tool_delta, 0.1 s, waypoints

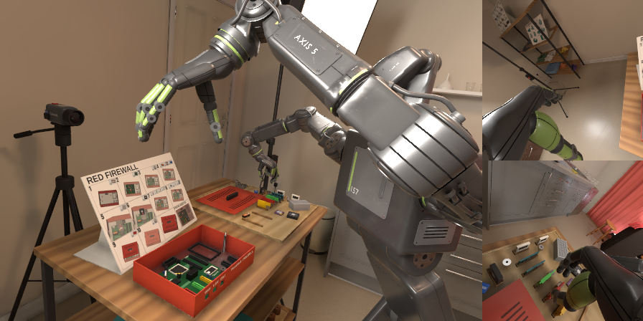R 175 437 1371, 5 100 3, 99 -4 -10, 30, tips 15 24 124, 24 69 125, 6 69 125, -10 40 66, -22 40 59. L -86 90 479, 0 100 0, 97 0 24, 96, tips 15 12 123, 21 -106 124, 4 -106 125, -13 -107 122, -28 -104 102. Base. Camera 568, 3 25 97, 99 -11 0

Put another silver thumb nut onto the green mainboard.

R550592525496494547499t500500500i500500500m500500500r500500500l500500500 L499500500500500500500 B500500500
